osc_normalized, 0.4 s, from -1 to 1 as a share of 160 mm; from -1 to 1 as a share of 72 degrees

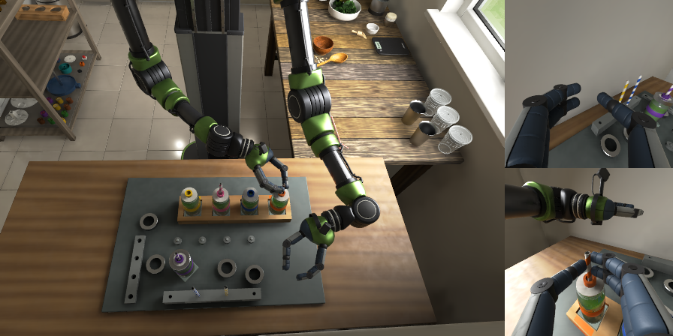R 507 228 1042, 78 58 -22, 60 -80 1, 3, tips 0 -11 145, 12 9 147, -12 10 147. L 753 233 1071, 78 -59 -18, -60 -80 1, 24, tips 0 21 145, 12 -20 147, -12 -20 146. Base. Camera 890 77 1808, -50 7 -86, 4 100 6

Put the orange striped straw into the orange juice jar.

[0.004, 0.001, -0.005, 0.000, 0.000, 0.000, 0.84, 0.000, -0.050, 0.010, 0.000, 0.052, 0.012, 0.000, 0.050, 0.009, 0.000, 0.000, 0.000, 0.000, 0.000, 0.000, 0.62, 0.000, 0.000, 0.000, 0.000, 0.000, 0.000, 0.000, 0.000, 0.000, 0.000, 0.000, 0.000]
